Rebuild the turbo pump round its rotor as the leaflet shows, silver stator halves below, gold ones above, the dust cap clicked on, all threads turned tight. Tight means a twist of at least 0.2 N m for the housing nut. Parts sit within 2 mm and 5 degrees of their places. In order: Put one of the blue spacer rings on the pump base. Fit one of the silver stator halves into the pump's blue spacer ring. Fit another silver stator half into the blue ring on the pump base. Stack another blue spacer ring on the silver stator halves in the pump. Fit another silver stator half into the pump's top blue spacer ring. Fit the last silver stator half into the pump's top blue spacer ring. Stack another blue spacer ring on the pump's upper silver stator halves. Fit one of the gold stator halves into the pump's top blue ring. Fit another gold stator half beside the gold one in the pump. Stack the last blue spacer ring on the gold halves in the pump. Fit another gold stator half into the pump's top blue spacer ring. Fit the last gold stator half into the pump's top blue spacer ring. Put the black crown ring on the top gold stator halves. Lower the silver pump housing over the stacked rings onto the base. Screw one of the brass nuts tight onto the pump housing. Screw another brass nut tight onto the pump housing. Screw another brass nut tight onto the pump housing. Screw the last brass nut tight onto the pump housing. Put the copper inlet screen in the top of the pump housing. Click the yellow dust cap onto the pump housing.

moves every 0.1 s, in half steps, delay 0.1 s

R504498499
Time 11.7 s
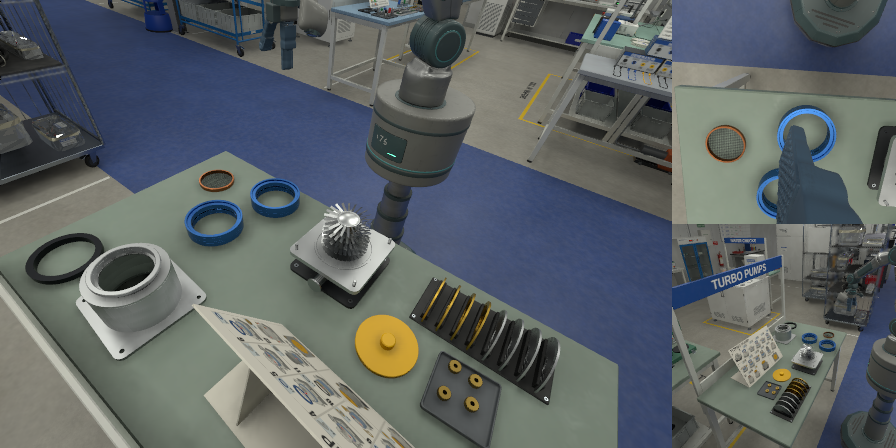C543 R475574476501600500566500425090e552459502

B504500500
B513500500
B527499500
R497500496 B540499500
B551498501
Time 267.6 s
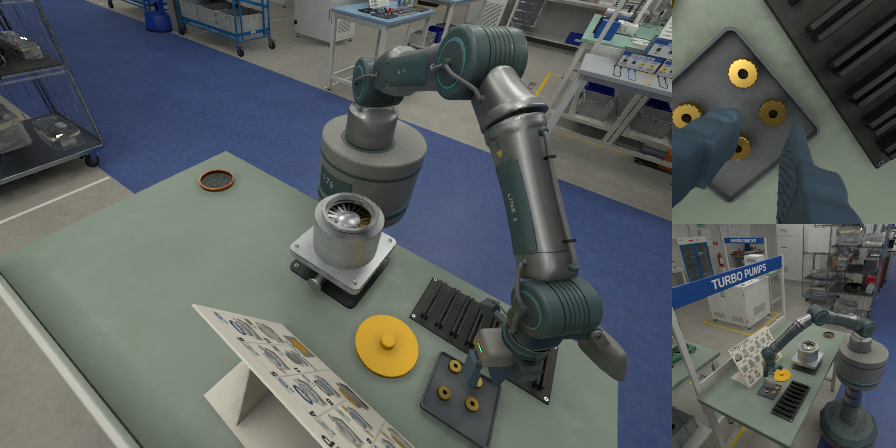C543 R587648306512599502599488502032e561534385

R503516504
R507532505
R509546507
R509546505
R507542505
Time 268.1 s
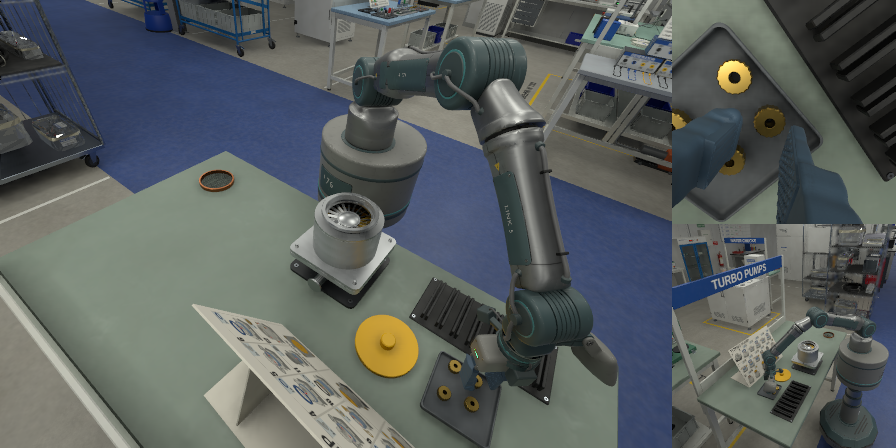C543 R589657306512599502599488502032e562540383

R503530504
R501514504498500498500
R498502502
hold
R498496502
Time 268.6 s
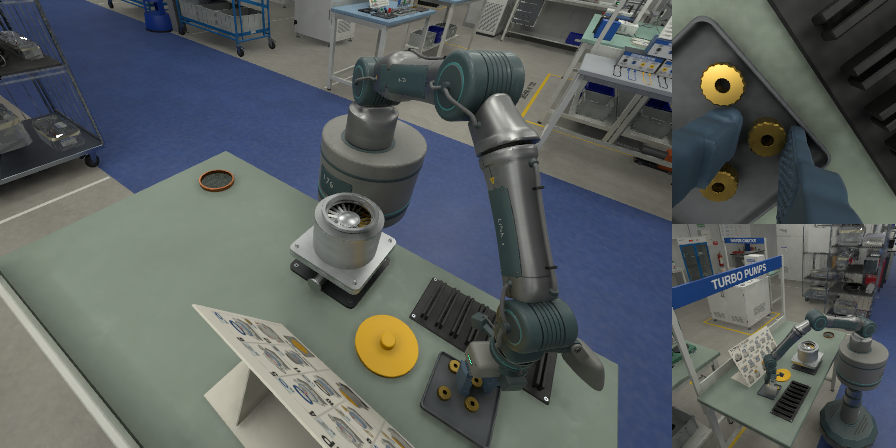C543 R589662307513599501599487502032e562542382

R498498502500500500468
hold
hold
hold
hold
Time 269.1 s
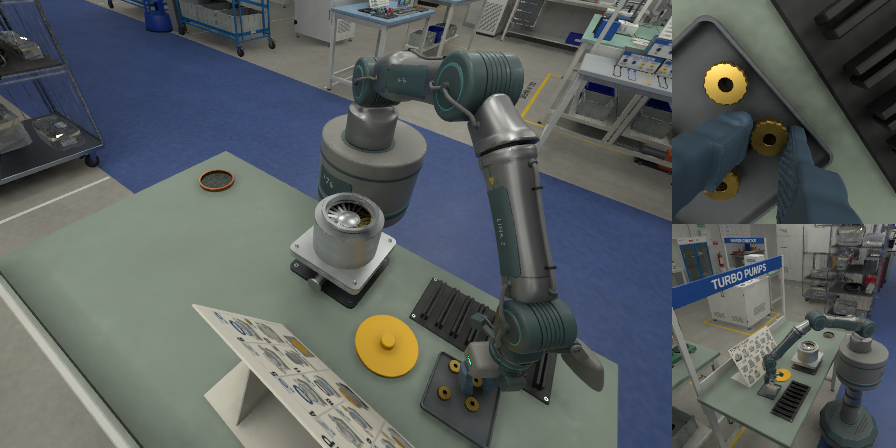C543 R589662306513599501599487502025e562542382

hold
R497474505
R488450504
R472418504498498500500
R456406507498494500500
R442400507494488501500
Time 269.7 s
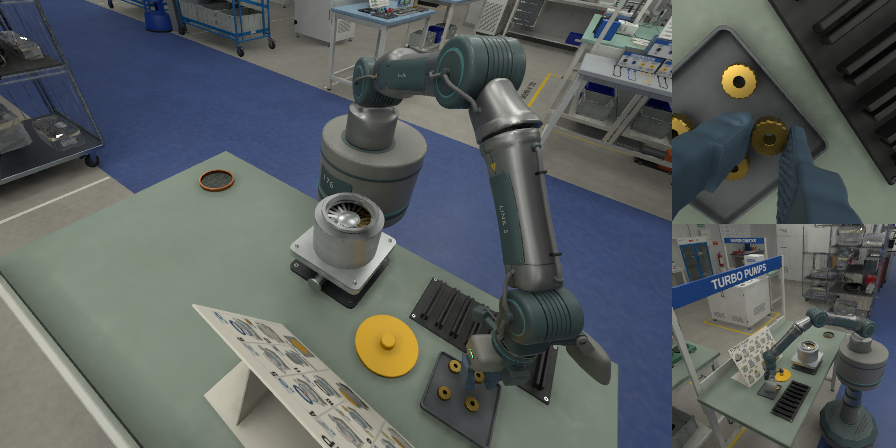C543 R586653307513599501599487503024e560535384

R431406510492484501500
R423410514490482501500
R420414518490484503500
R417422527492484503500
R415432539495484505500
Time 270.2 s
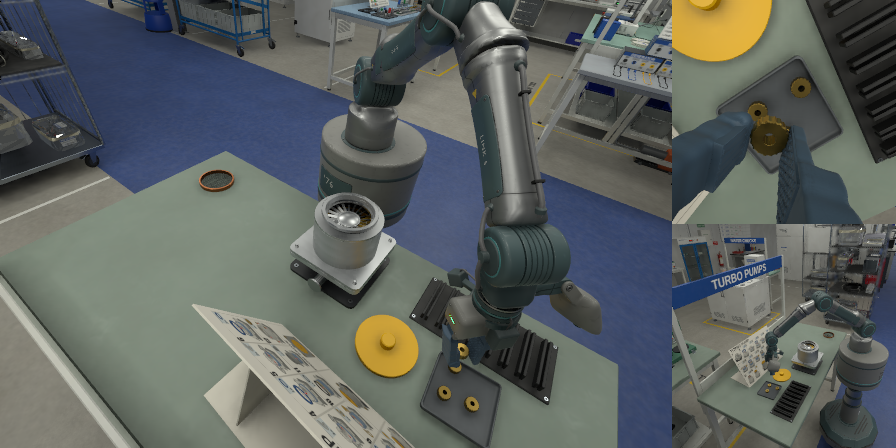C543 R567628310513599494598489518024e548512396

R411444552497486505500
R410454562499486504500
R412468572503488504500
R415478577507490503500
R415486581507492503500
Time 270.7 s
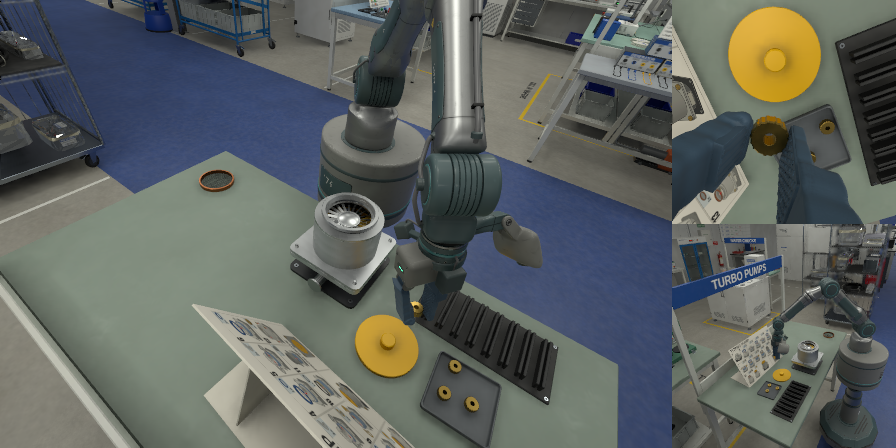C543 R547617322511599493595491530024e539500407

R415488583507494503500
R415488583505494503500
R415488583505496503500
R415488581505496503500
R415488583
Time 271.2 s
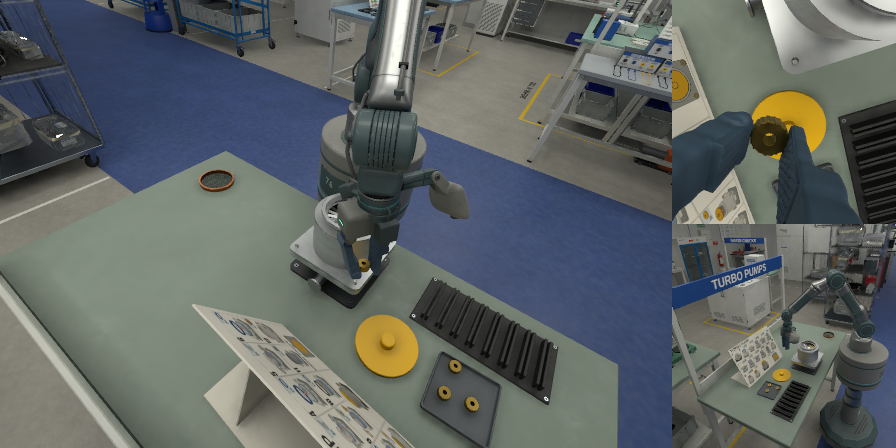C543 R523614344510599497593492535024e529490421

R415488583
R415490583
R415498583502498502500
R419510583504496501500
R432538575508490499500
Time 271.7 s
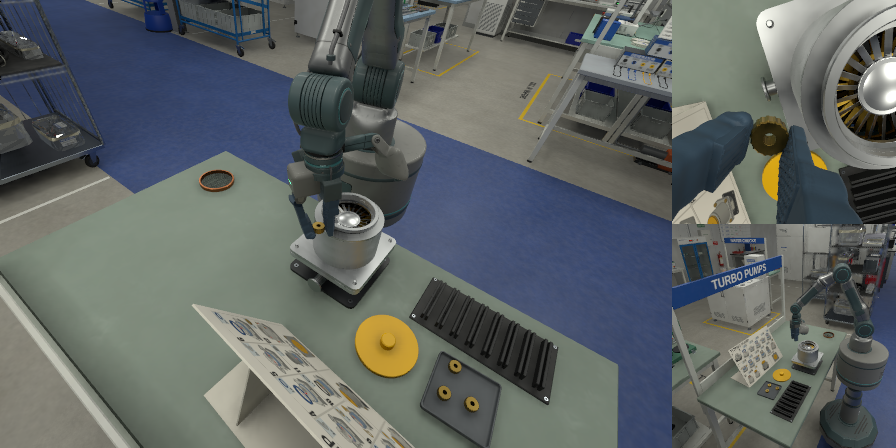C543 R502613365510599498592492537024e521484433

R451562564512484496500
R473578547514484496500
R492578527510490497500
R506568513
R511552508500498500500
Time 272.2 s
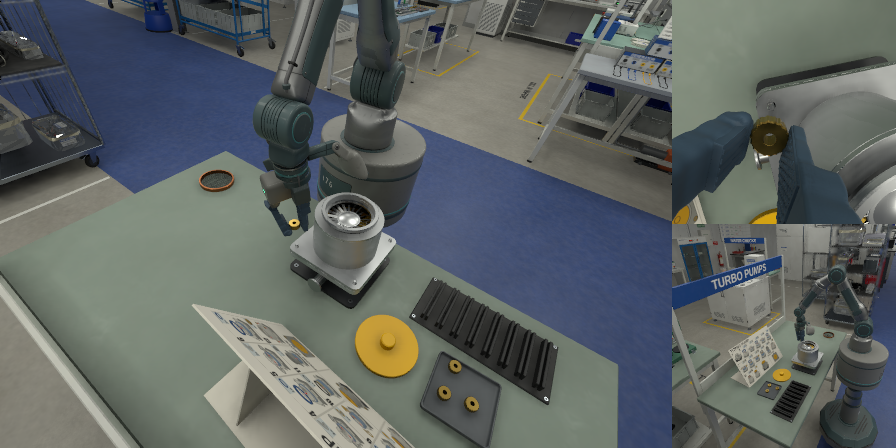C543 R493629377513599507588485545024e512491424

R509528505
hold
hold
hold
R498510502
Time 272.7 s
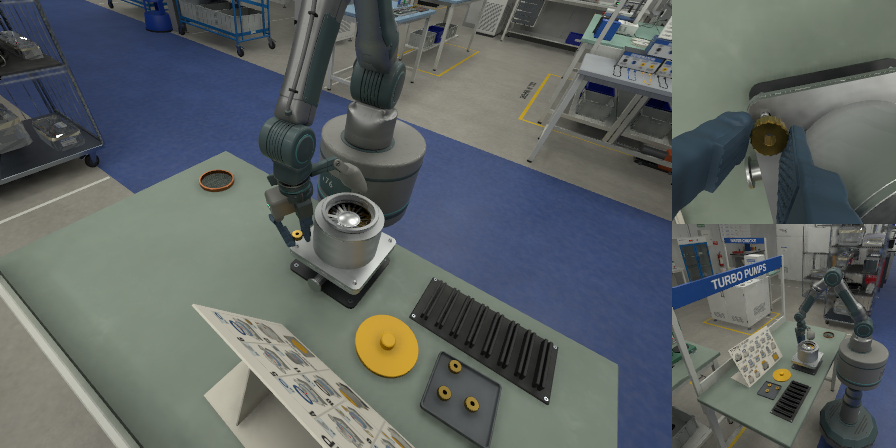C543 R495635377513599507587485546024e512493422

R498520502
R498524502
R500518502
R501512504
R501508504500502500500
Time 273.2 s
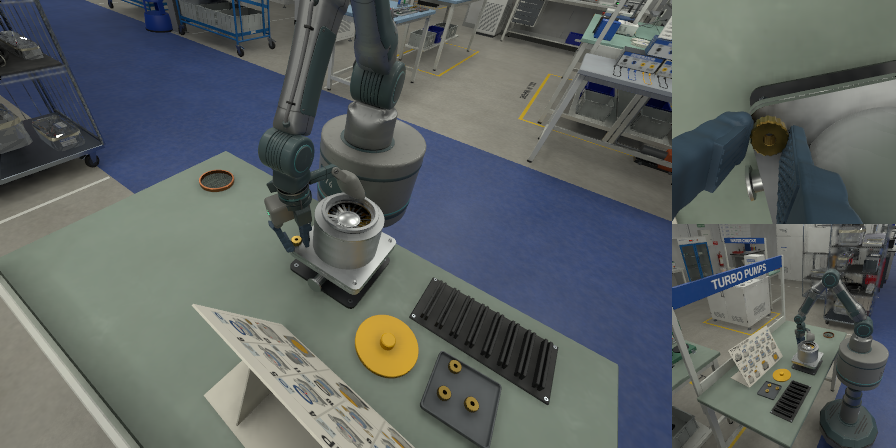C543 R494640377513599507587485546024e510496418

R500504502500512500500
R502502500500522500500
R500498500500528500500
R500498500500530498500
R500498500500530500500
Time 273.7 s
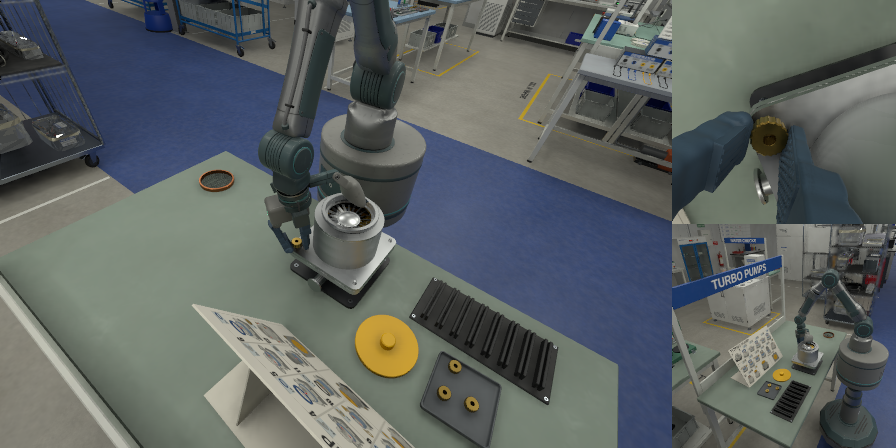C543 R494641376514599505594485530024e509496418

R500498500500528500500
R500498502500518500500
hold
hold
R501498504500500498510
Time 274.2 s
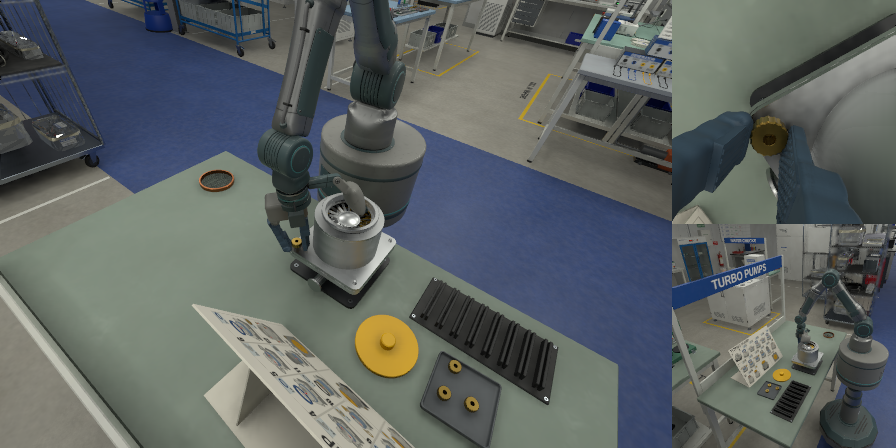C543 R494641376514599503597485517025e509496419

R501496504500500498503
R503494510500500498500
R505494519501502496500
R500496542
R492496554
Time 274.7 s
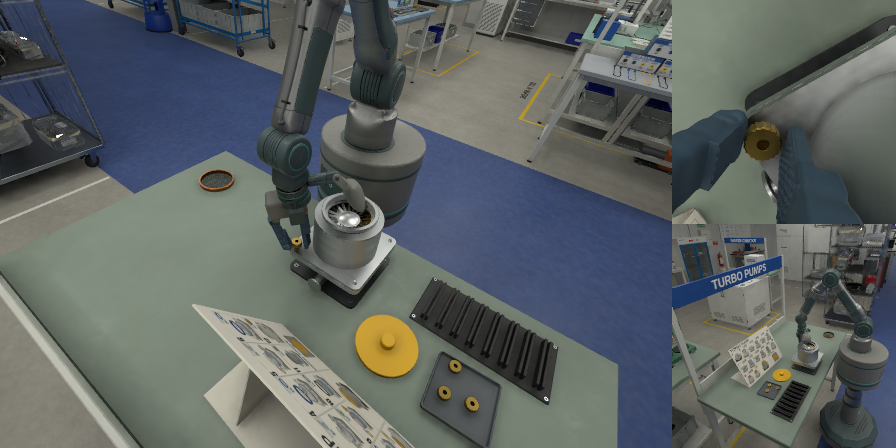C543 R494641380517599503597483516028e508495421

R490496528
R489498481
R501500441
R511500428
R513500452
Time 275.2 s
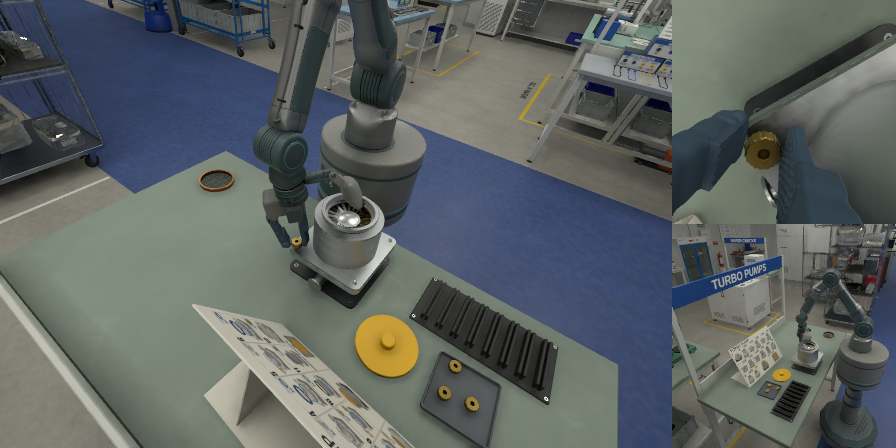C543 R494640375517598504597482516028e508497418

R513498494
R507496544
R495496572
R488498569
R485498537
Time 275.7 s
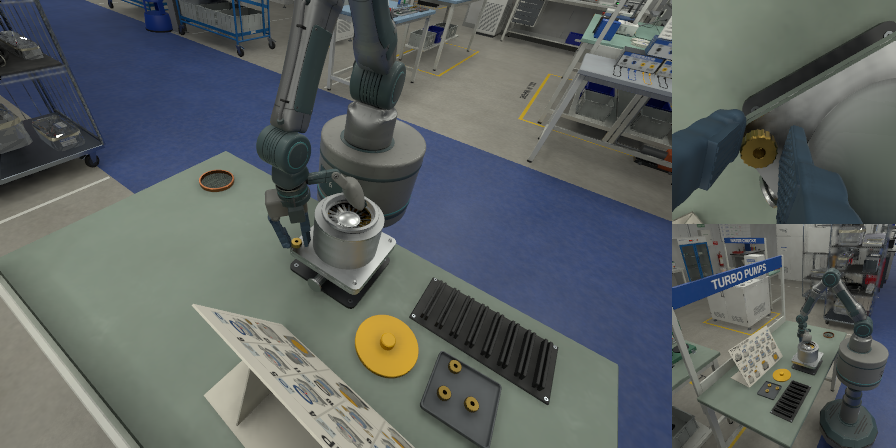C543 R494640383517599503597483516028e508494422

R489498483
R500500443
R512500429
R514500445
R511498494
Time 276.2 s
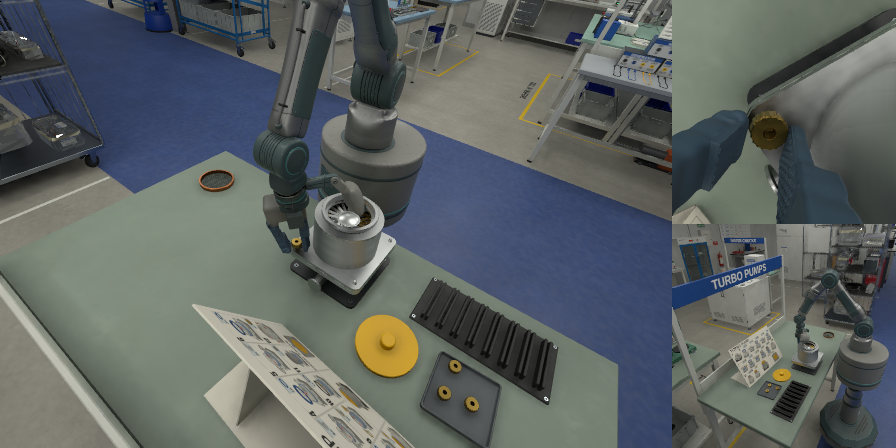C543 R495641372517598504597483516028e509498417

R506496542
R494496570
R489498572
R487498536
R488498490
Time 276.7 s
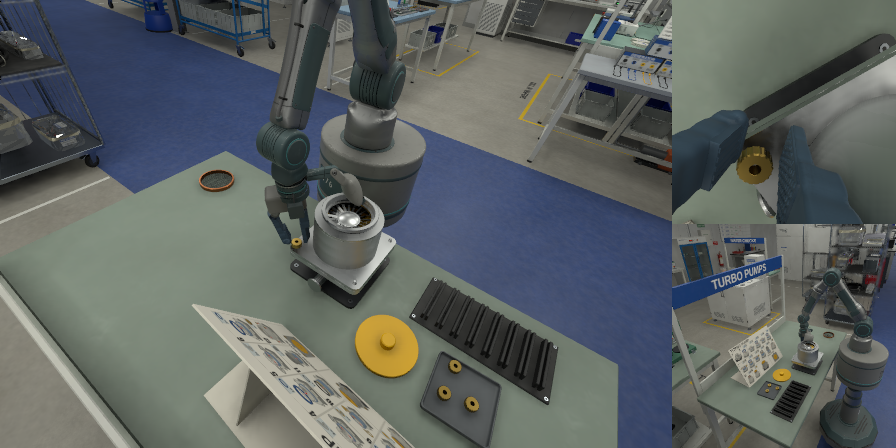C543 R493641384517599503597483516028e507494422

R500500445
R511500428
R512500446
R514498488
R508498539
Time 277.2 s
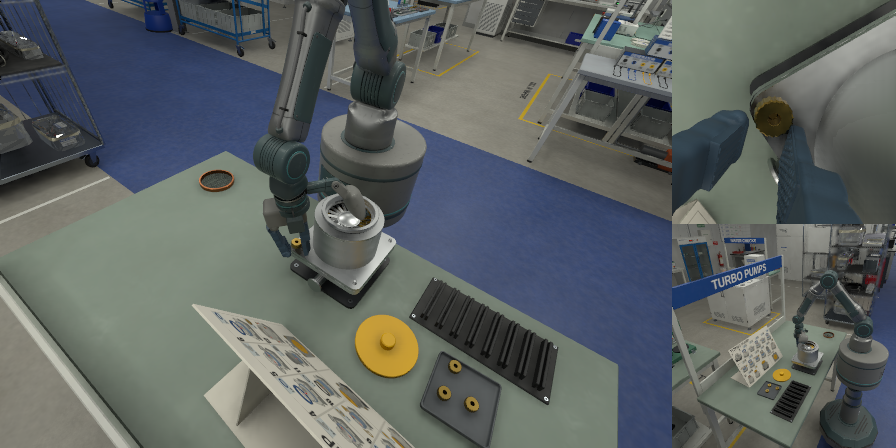C543 R495641373517598504597482516028e509498417

R496496571
R486498571
R484498543
R490498489
R498498448
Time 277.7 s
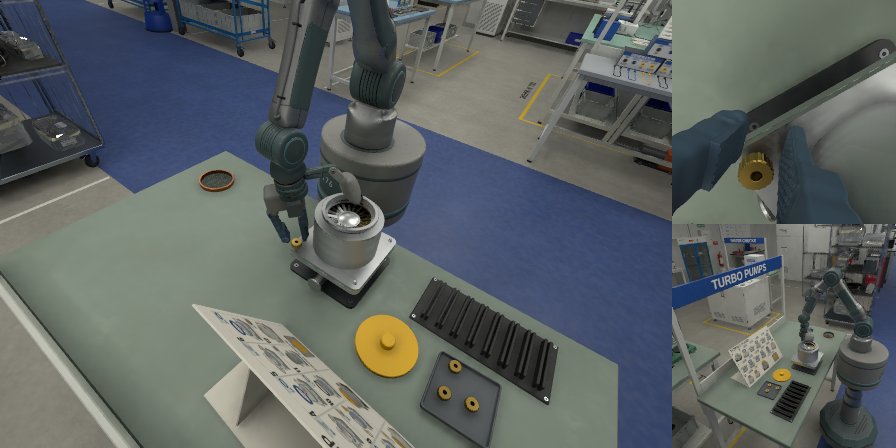C543 R493641383517598503597482516028e507495421

R510498432
R513500439
R512498486
R509498535
R496496569
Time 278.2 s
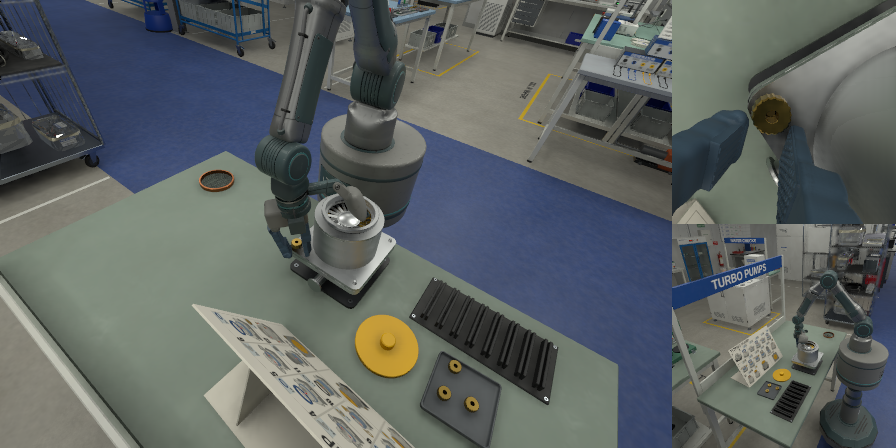C543 R496641373517598504597483516028e509498416

R489498574
R486498543
R489498496
R497500450
R510500430
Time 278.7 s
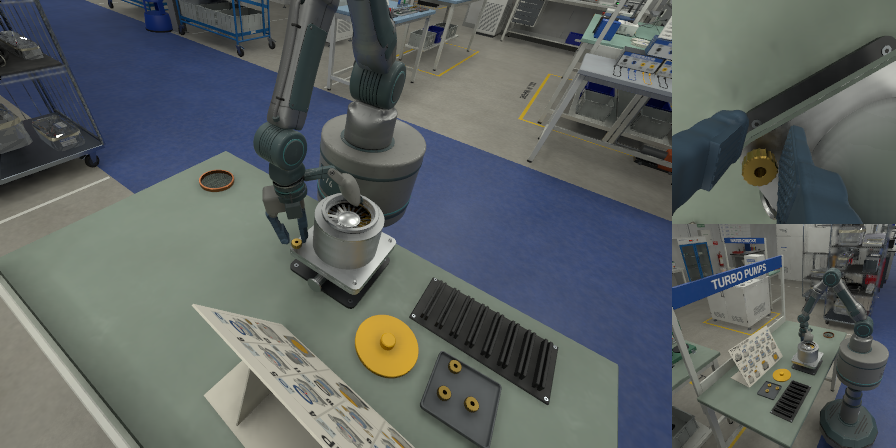C543 R494641380518598504597482516028e507496420

R512500442
R513498480
R509496535
R500496569
R488498571
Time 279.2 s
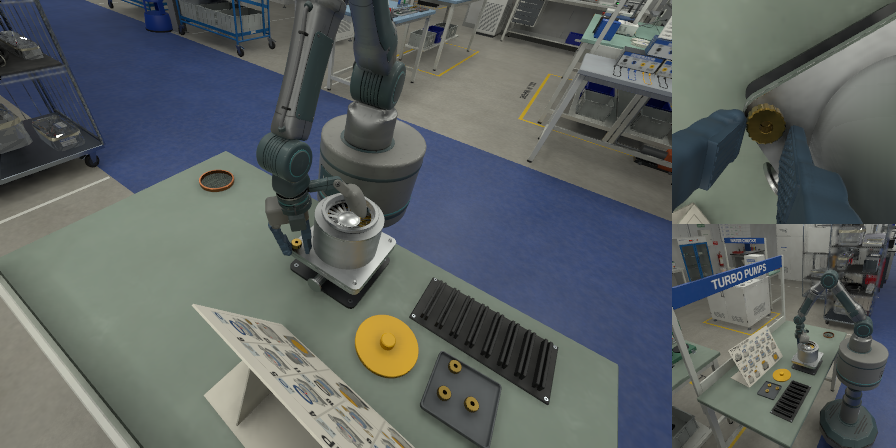C543 R495641376516599503597483516030e509497418

R485498547
R489498496
R497498454
R510500434
R513500437
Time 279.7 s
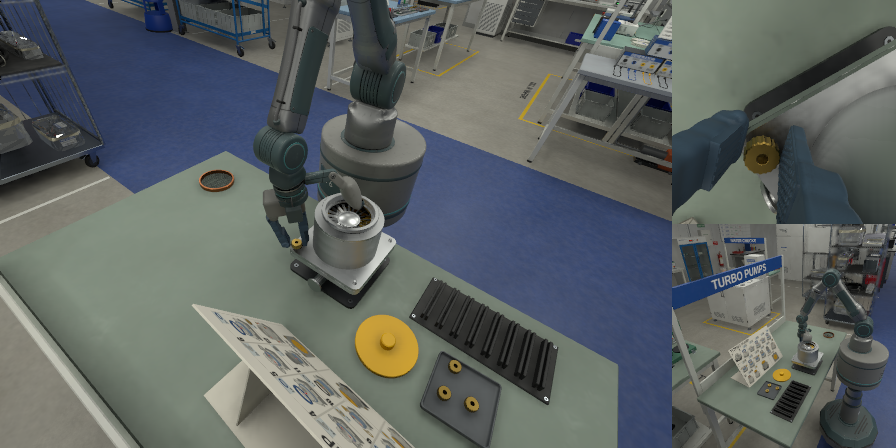C543 R494641378517598504597482516028e507496420

R513500480
R510498529
R498496567
R489496576
R487498546
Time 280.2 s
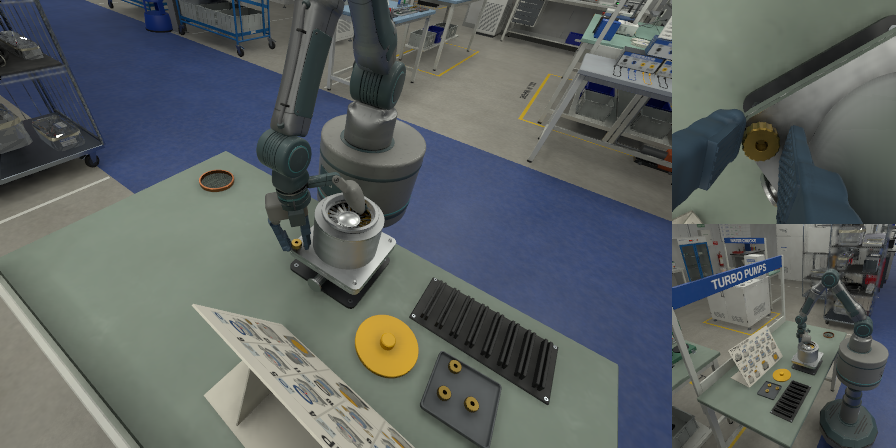C543 R495641380517599503597483516029e508496419

R488498502
R495498456
R508498432
R511498438
R514498474
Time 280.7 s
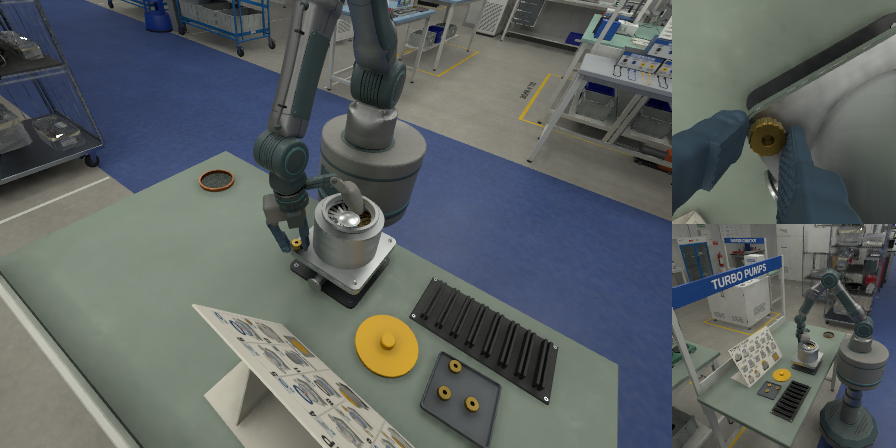C543 R495642373517598504597482516028e508498417

R510498527
R502496566
R489496572
R486498553
R490500498
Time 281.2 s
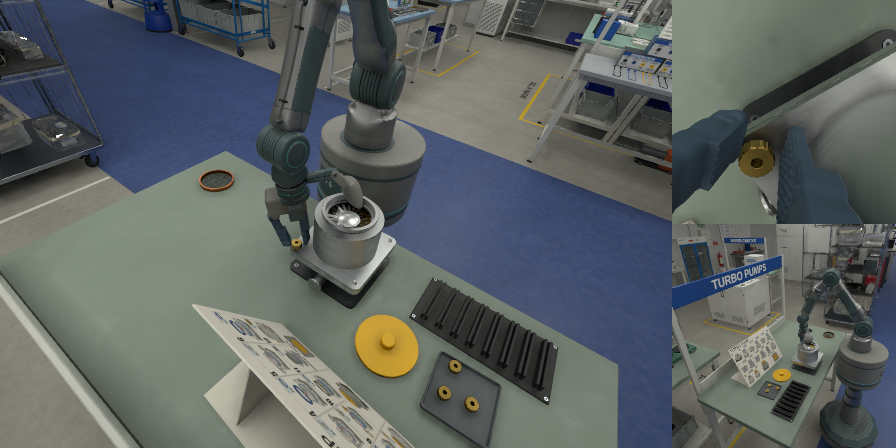C543 R494641383517599503597483516028e507495422

R495500452
R501498449
hold
hold
hold
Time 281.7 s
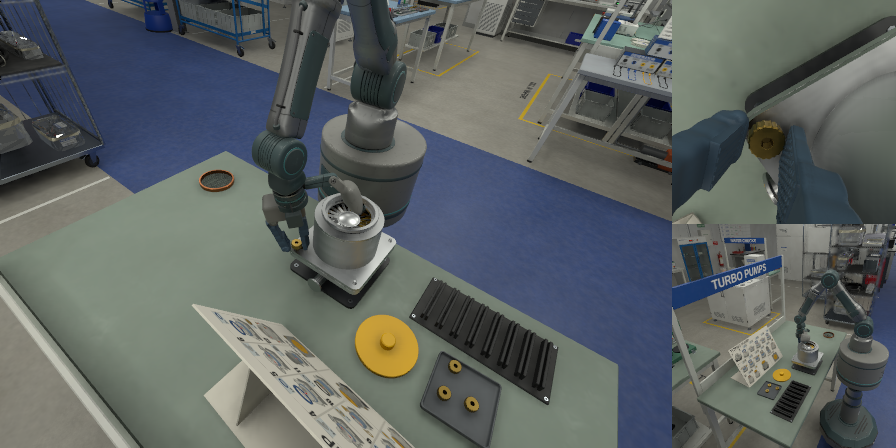C543 R494641377518598505597481516028e507497418

R495498505496484503500
R500498514496472501472
R500498516498476500500
hold
hold
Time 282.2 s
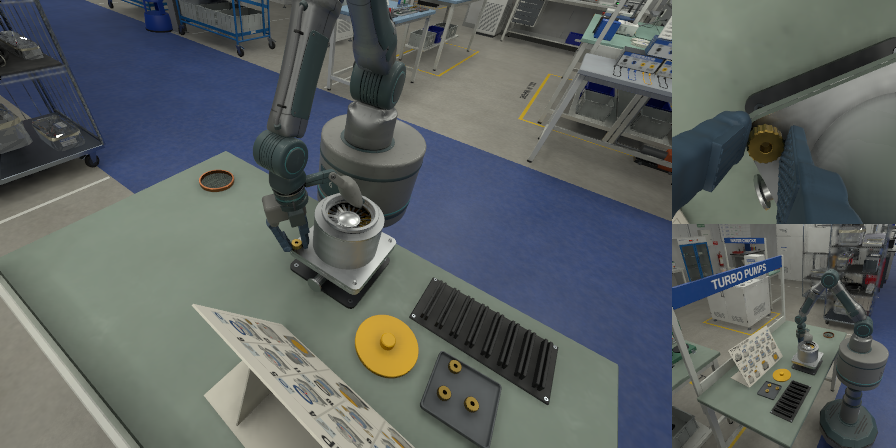C543 R494642378517598506594482529025e508497418

hold
hold
R501496504500502500500
R500496502500516500500
R498496498500532500500
R496496499500542500500
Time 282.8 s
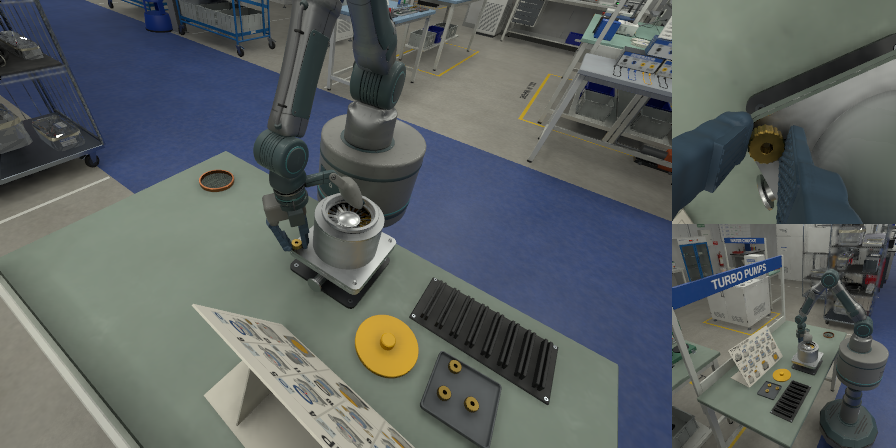C543 R494642378517598504596483520024e508496419

R495498497500544500500
R495498497500544500500
R493498497500544500500
R493498497500544500500
R493498497500542500500
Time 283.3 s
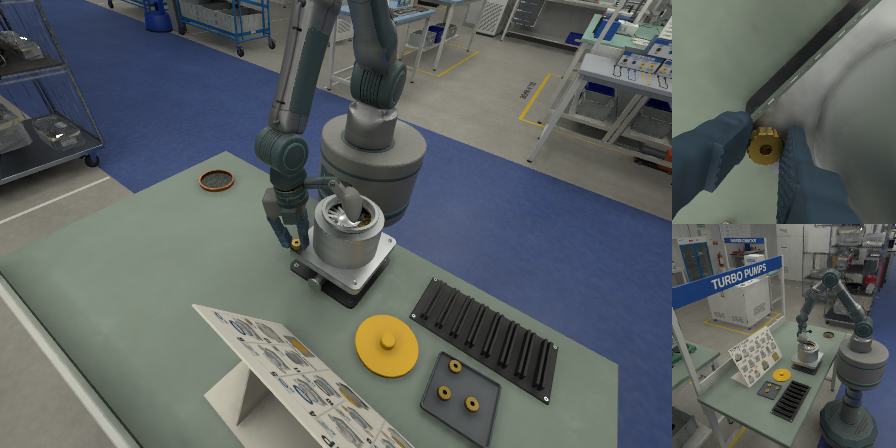C543 R494641377517598499598483487025e507496420

R495498495498542500500
R497500494498540502500
R497500496498528500500
hold
hold
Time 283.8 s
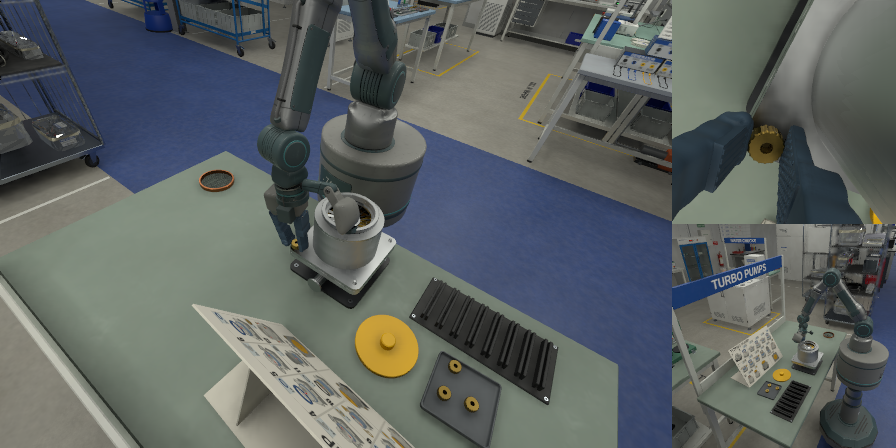C543 R494641376516599494590483460024e508495421

hold
R500500502500502500510
R500500502500502500508
hold
R498498502
R498484502
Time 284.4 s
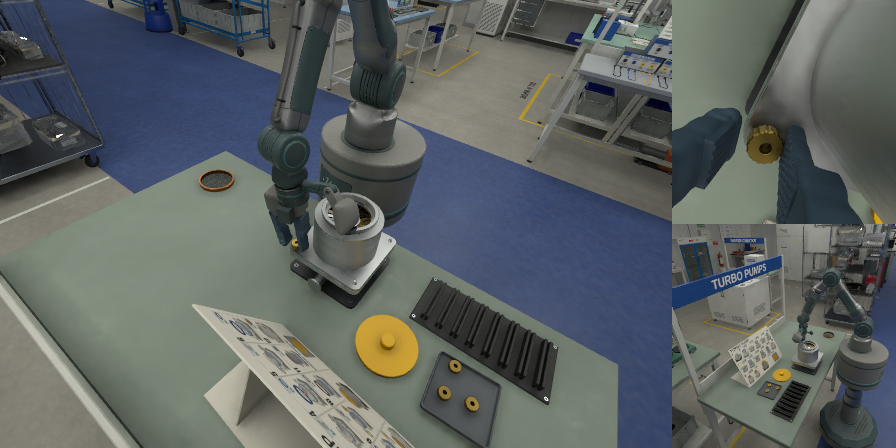C543 R494642376516599494590483459032e508495421

R498462502
R496430501
R491404497498500502500
R492388489493498505500
R501384480489494506500
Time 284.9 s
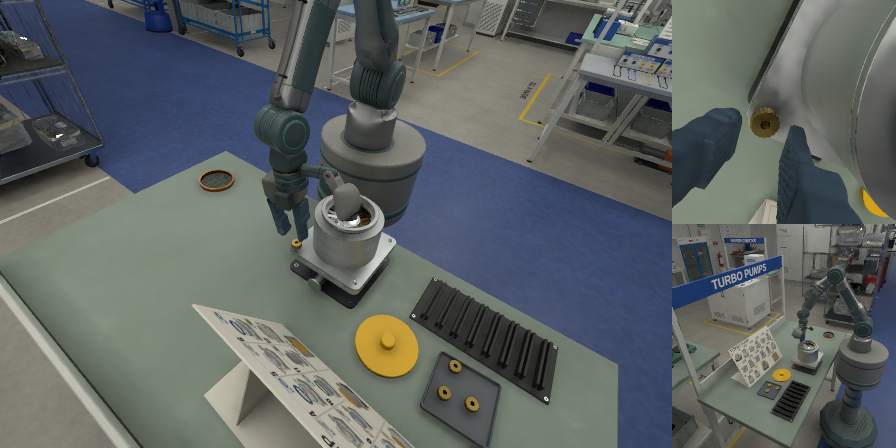C543 R493627375515599493590483459032e514486433

R519394465487488506500
R539410448489482506500
R560436430492478503500
R573464418496474501500
R580488415500472500500
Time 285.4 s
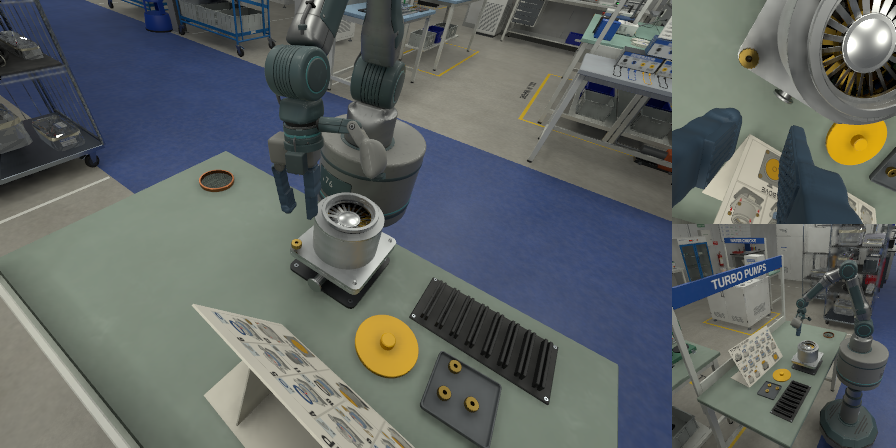C543 R499605364511598485595485471032e523481440

R582502415502472498500
R585506417500474498500
R585508417498476498500
R585508417498478500500
R582508415498478500500
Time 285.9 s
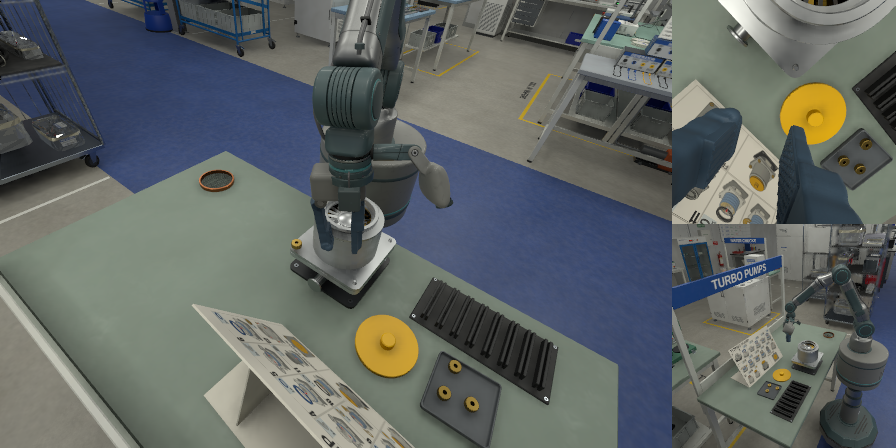C543 R520605342514598489599485494032e528487426

R582508415496480499500
R583508417496480499500
R583512419496482499500
R585518419494482501500
R584528425496482501500
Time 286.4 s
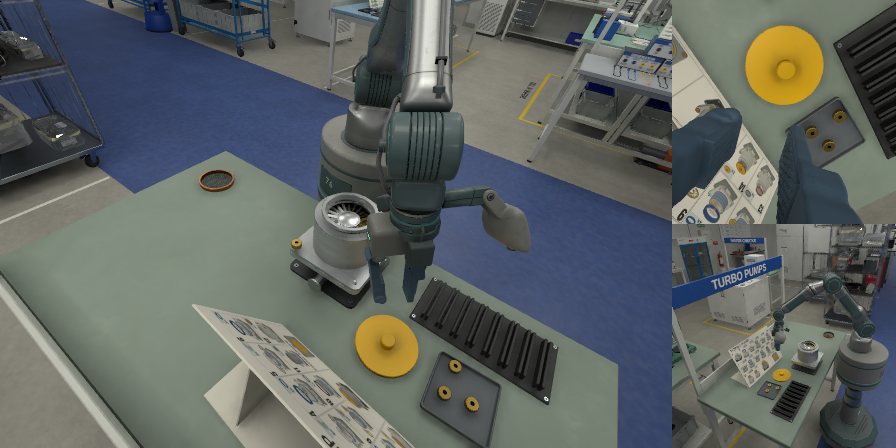C543 R542608318515598491598486513032e537500406

R585540433498484500500
R583558445502484500500
R581572458504486501500
R574584471508486501500
R570592481510488501500
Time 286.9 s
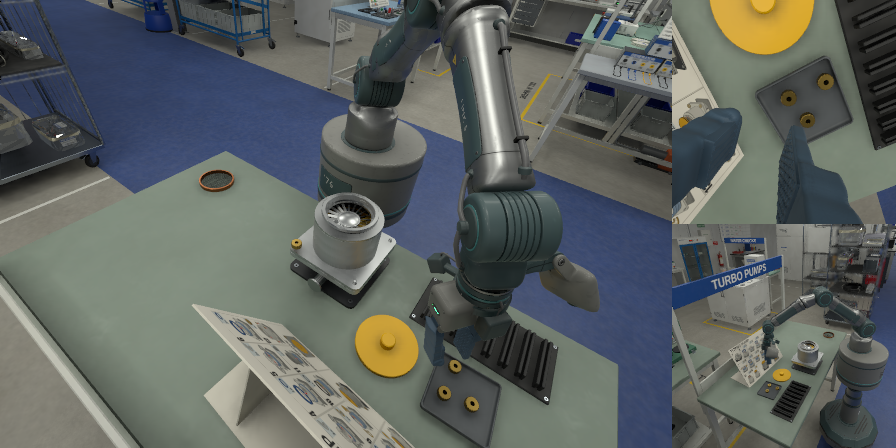C543 R563622302515599495596487526032e548520390

R565596488510488502500
R563596491509488503500
R557586491506490501500
R544568495502492502500
R526540498
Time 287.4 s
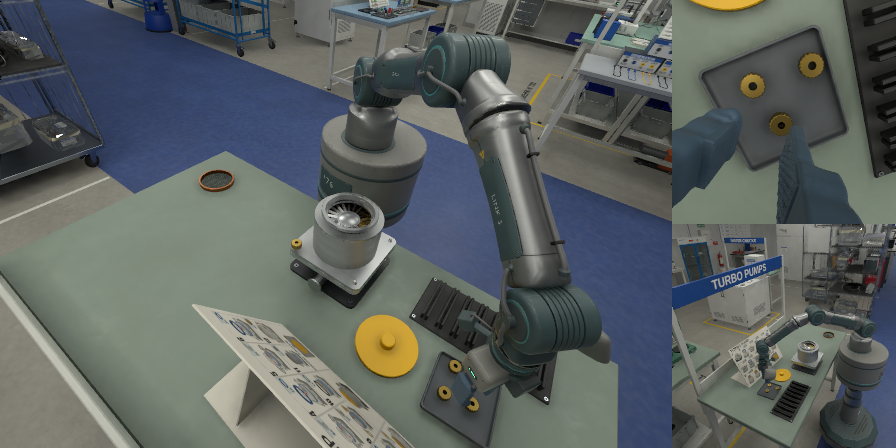C543 R578644299513599505593486534032e555539381

R512514500500498500500
hold
hold
hold
R503512506
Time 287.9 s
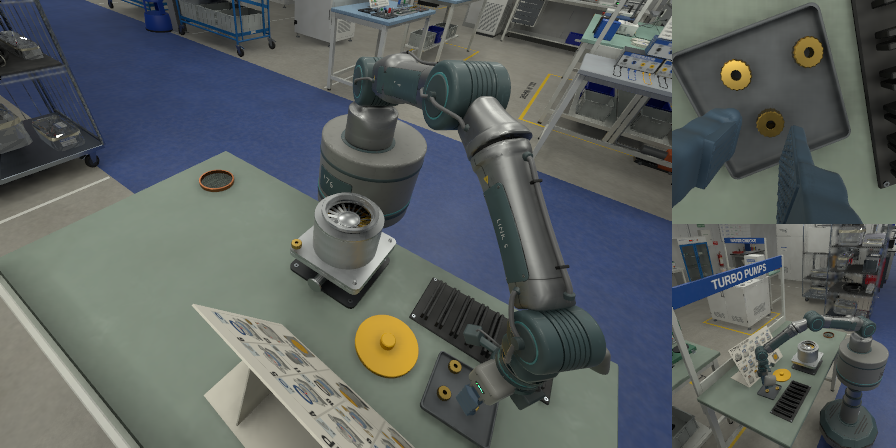C543 R582650298512599507592486536032e558545380

R507528507
R509542507
R509542505498500498500
R505536505
R501528506
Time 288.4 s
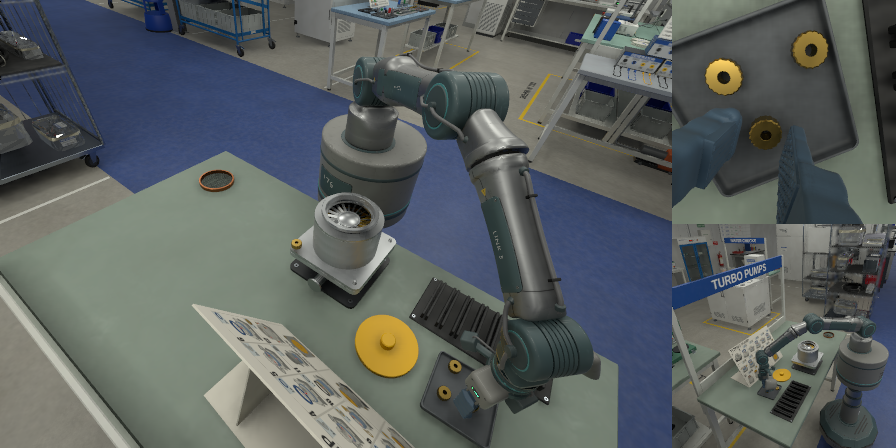C543 R583658299513599506592486536032e559550378

R500514502
R498502502
R498496502
R499496504500500500468
hold
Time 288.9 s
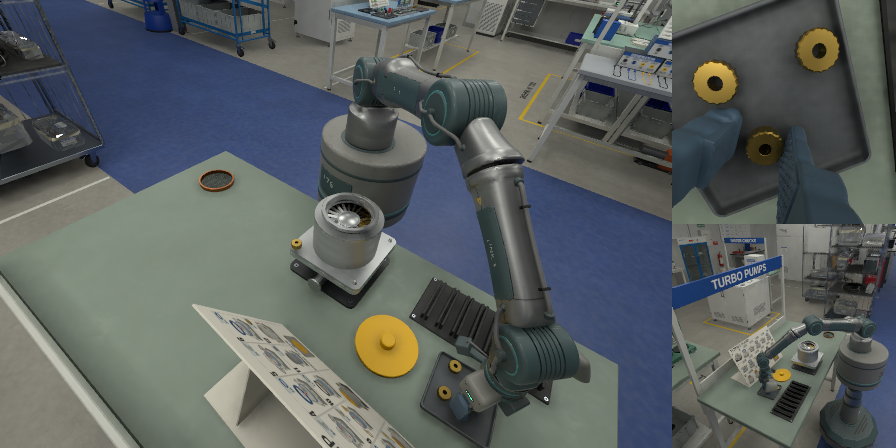C543 R583661299513599506592486536032e559552378

hold
hold
hold
hold
R496476501
R488452502
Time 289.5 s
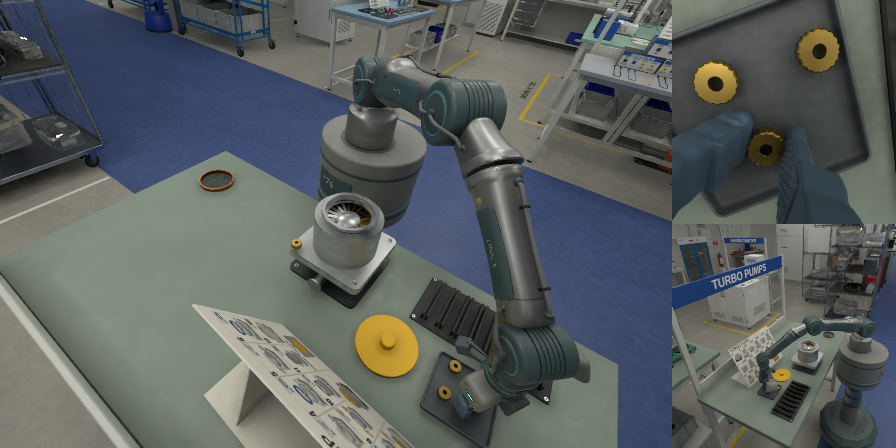C543 R583661299513599506592486536025e559552378

R473428512500498500500
R458422529502494502500
R441432549504490501500
R431450569506488501500
R425462580506490501500
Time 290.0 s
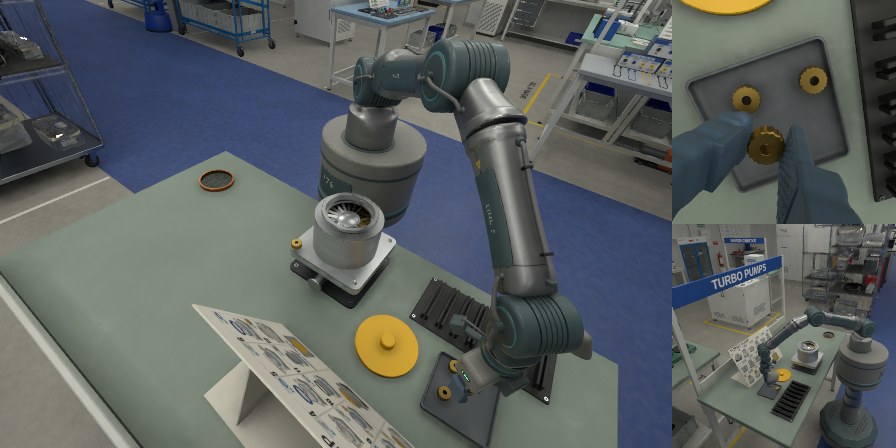C543 R573646305512599508590486541025e552532384

R425462582506490501500
R425462582506492499500
R425464580506492499500
R425464580504494499500
R425464580502494500500
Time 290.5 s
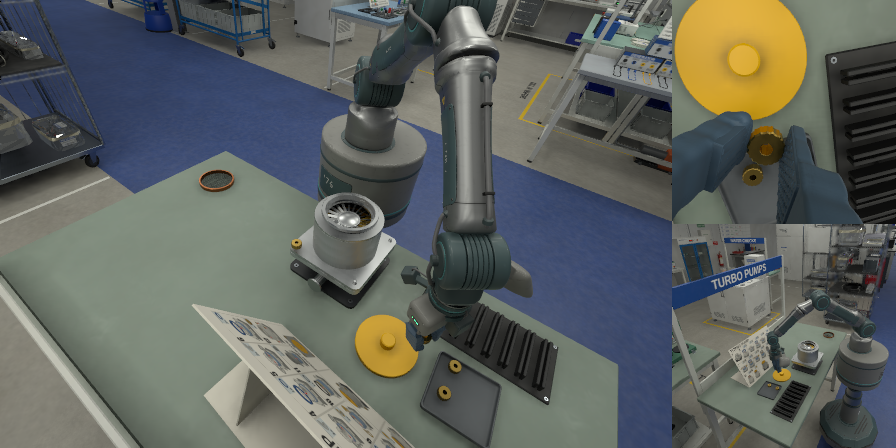C543 R556638323513599511587484546025e544516392

R425464580500494500500
R425464580498494500500
R425464580498494500500
R429468577496494501500
R439490568496496501500
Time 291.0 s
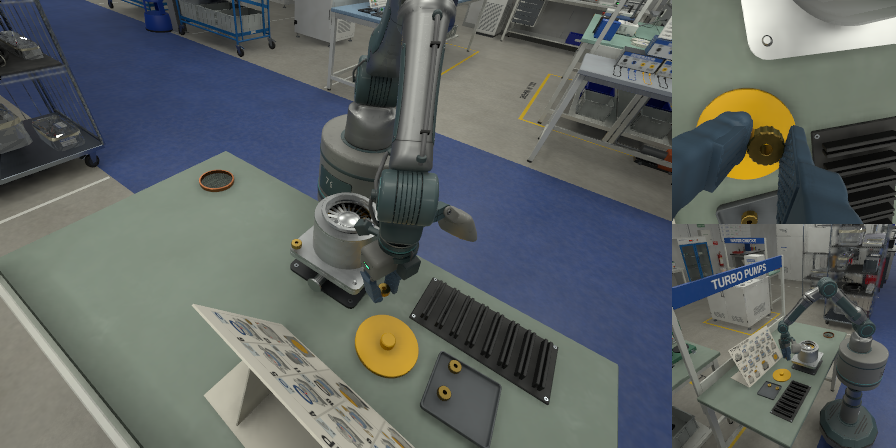C543 R537629343513599511584483551025e534501406

R455514553
R475536534500498502500
R489540518
R498528510
hold
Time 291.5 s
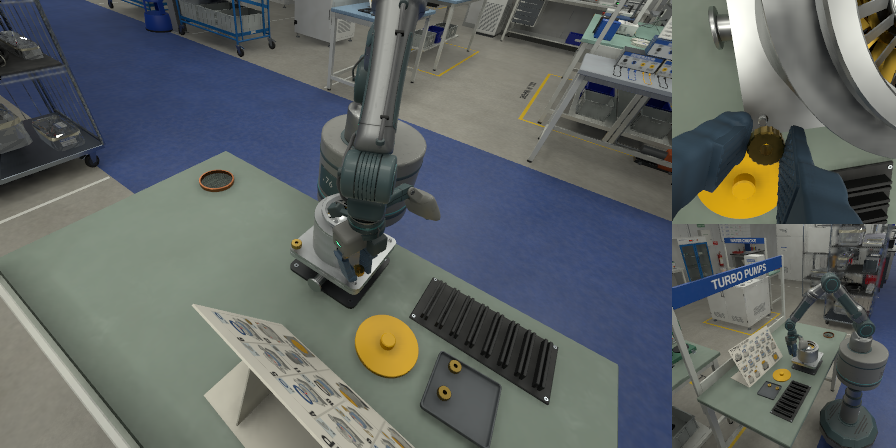C543 R527635354512599509583485553025e529498410

hold
hold
R498508500
R498520500
R500524502498500498500
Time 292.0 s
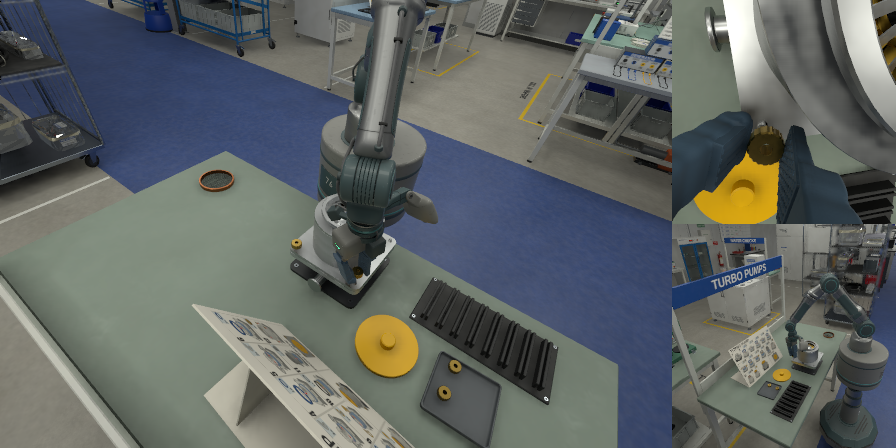C543 R527636355512599509583485553025e529499408

R500516502
R500512502
R500510502500502500500
R502504502500512500500
R502500502500522500500
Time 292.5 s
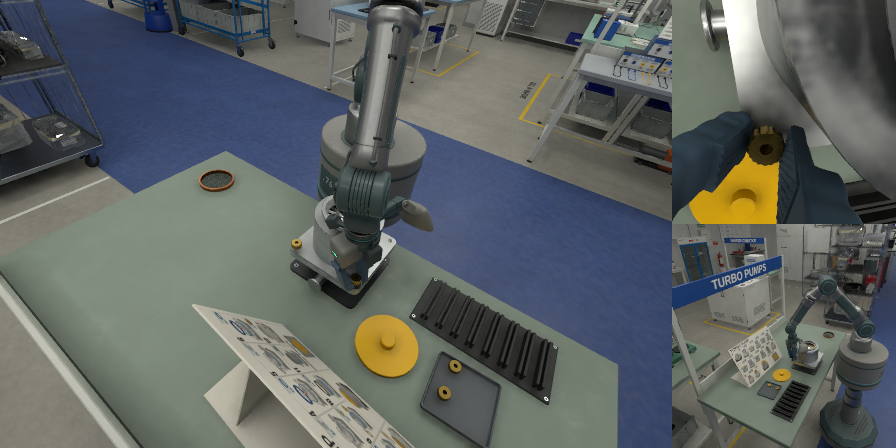C543 R527641354513599508583485553025e528501406

R502500502500528500500
R502500500500530500500
R502500500500530500500
R502500500500528500500
R502500502500518500500
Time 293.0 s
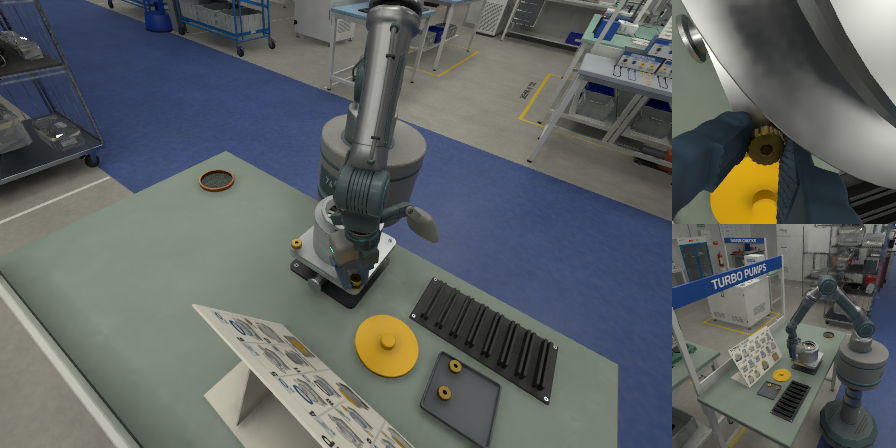C543 R528641354514599505594485530025e528500407

hold
hold
R501498504500500500510
R501498504500500500503
R505496505501500496500
R507494509501502494500
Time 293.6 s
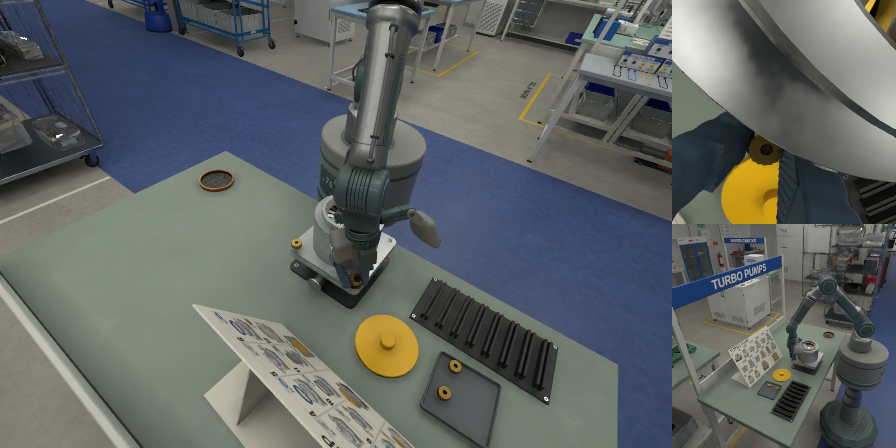C543 R528641354514599504596485525029e528500407

R500494526
R490496542
R489496520
R493496479
R506498445
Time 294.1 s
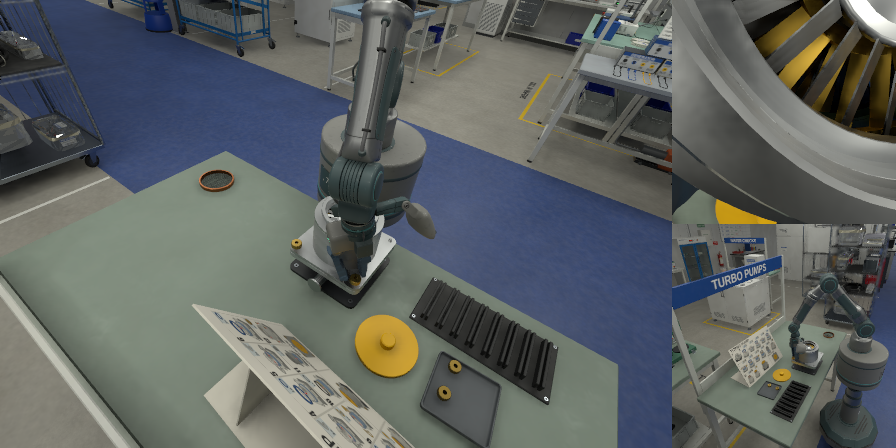C543 R527640358517598504595483524028e527499409

R516498431
R518498455
R514498496
R503496546
R488496571
